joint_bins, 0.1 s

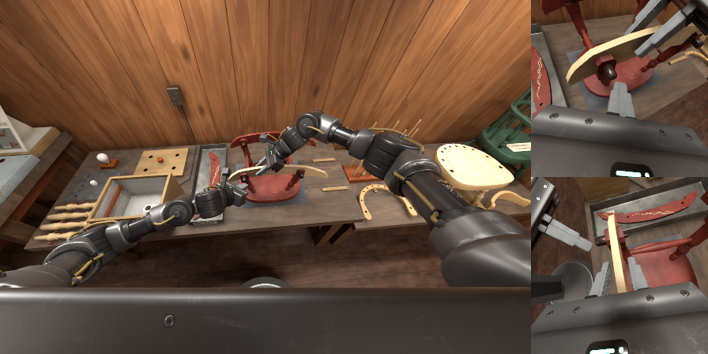R joints 70 12 -81 65 -58 10 -137, 585 27 250, -6 64 -77, 100 9 0, 30. L joints 30 34 -64 117 -11 -57 -122, 516 84 227, 68 -39 -61, -50 -87 0, 0. Torso joints 804. Base. Camera 124 0 827, 59 0 -81, 0 -100 0

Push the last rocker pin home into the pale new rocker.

128 128 128 128 128 128 128 83 128 128 128 128 128 128 128 0 128 128 128 128
